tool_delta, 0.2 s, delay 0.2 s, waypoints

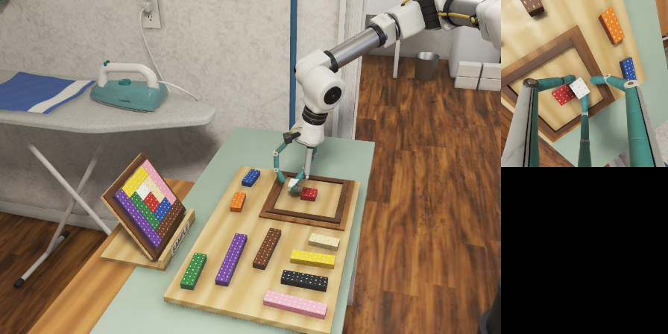R 81 729 1062, -26 96 8, -21 -14 97, 37, tips 0 -27 199, 17 10 198, -24 15 199. Base. Camera 801, -2 54 84, 100 4 0

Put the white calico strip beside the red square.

R495498510500500501486t500504499i500500500m504495499 B500500500
